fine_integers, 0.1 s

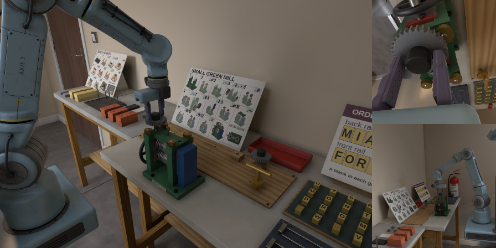R 454 -91 1071, 1 1 -100, 100 -7 1, 38. Base. Camera 0 -670 1369, 64 64 -42, 71 -71 -1
45384,-9096,107135,-23002,-21372,-148,3823,0,0,0

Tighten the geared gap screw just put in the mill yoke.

45299,-8303,107135,-17593,-25982,-138,3822,4,9,0
